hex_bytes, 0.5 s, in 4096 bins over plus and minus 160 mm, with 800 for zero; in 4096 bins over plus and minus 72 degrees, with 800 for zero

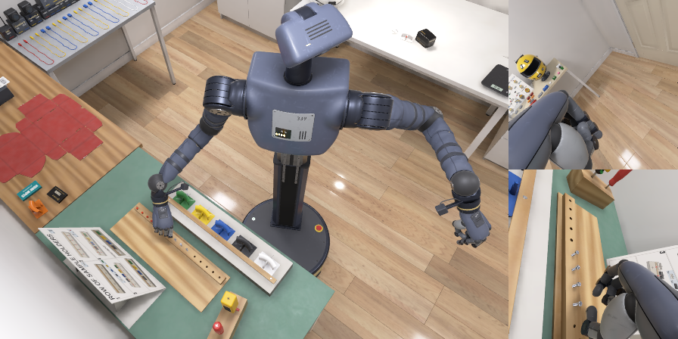R -401 1369 606, -19 98 -8, 31 -1 -95, 6, tips 17 31 106, 18 62 107, 6 43 74, -10 41 65, -21 39 59. L 613 1101 436, 0 100 0, -53 0 85, 0, tips 21 -44 80, 18 -47 124, 6 -44 74, -10 -40 66, -22 -38 60. Base. Camera 1444, -3 84 55, 100 3 0

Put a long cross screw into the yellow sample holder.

7DC8598E481780481EEE3800800800800800800800800800800800800800800800800800800800800800FFF800800800800800800800800800800800800800800800800800800
